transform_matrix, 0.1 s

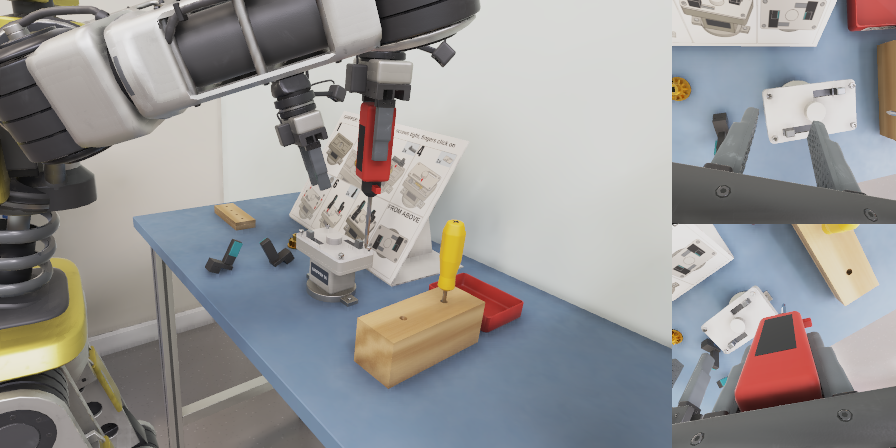R 434 -139 1129, 0 1 -100, -26 -96 -1, 42. L 436 20 1040, 28 -18 -94, -22 -97 12, 46. Base. Camera 46 -682 1256, 49 80 -35, 86 -50 6
right matrix: 0.964 -0.265 0.000 0.434 -0.265 -0.964 0.007 -0.139 -0.002 -0.007 -1.000 1.129; gripper: 0.042
left matrix: 0.935 -0.221 0.278 0.436 -0.173 -0.967 -0.185 0.020 0.309 0.125 -0.943 1.040; gripper: 0.046
base: 0.000 0.000 0.000

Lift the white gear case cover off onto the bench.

right matrix: 0.993 -0.120 0.001 0.427 -0.120 -0.993 -0.002 -0.187 0.002 0.002 -1.000 1.123; gripper: 0.032
left matrix: 0.990 -0.033 0.135 0.436 -0.024 -0.997 -0.069 -0.013 0.137 0.065 -0.988 1.020
